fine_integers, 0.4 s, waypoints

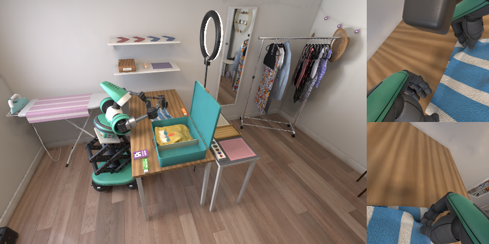R 700 77 810, -1 0 -100, 71 70 -1, 0, tips 15 38 125, 21 54 126, 9 53 126, -13 47 122, -28 49 110. L 535 146 828, -5 -13 -99, -77 -63 12, 39, tips 15 -20 124, 21 -74 126, 4 -74 126, -13 -74 121, -28 -76 109. Base. Camera -154 -1556 1895, 47 67 -58, 82 -57 2
70009,7717,81018,-12097,-28885,118,1,1524,3831,12517,2132,5393,12617,870,5273,12630,-1255,4699,12161,-2764,4940,10953,53533,14634,82795,27146,-12742,171,3905,1470,-1991,12449,2120,-7383,12556,404,-7411,12558,-1269,-7449,12135,-2776,-7642,10940,0,0,0

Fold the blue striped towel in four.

69383,8122,84306,-12127,-28952,-293,0,2064,8076,10052,1916,2994,11420,459,3870,11835,-1247,4730,12145,-2755,4936,10953,52447,13968,82738,27147,-12744,169,3918,1481,-1978,12450,2117,-7389,12553,408,-7417,12555,-1264,-7423,12130,-2772,-7660,10939,-2,7,-2
